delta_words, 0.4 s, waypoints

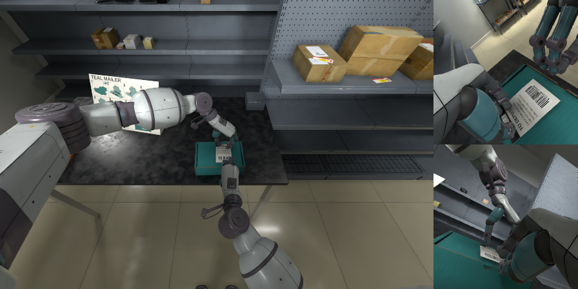R 40 643 375, -3 69 73, 13 -72 68, 4, tips 22 47 153, 30 70 154, 6 72 154. L 36 650 518, -1 100 1, -98 -2 19, 24, tips 21 -36 153, 30 -80 155, 6 -81 155. Base. Head 0 52. Camera 1476, 0 78 62, 100 0 0

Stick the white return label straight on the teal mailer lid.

R right 1 down 21 near 15 tipaway 13 ccw 4 tipright 7 close 3t500502499i500498500m500498499 L left 1 down 9 near 1 tipleft 1 open 3t500501500i500496500m500499501 B500500500
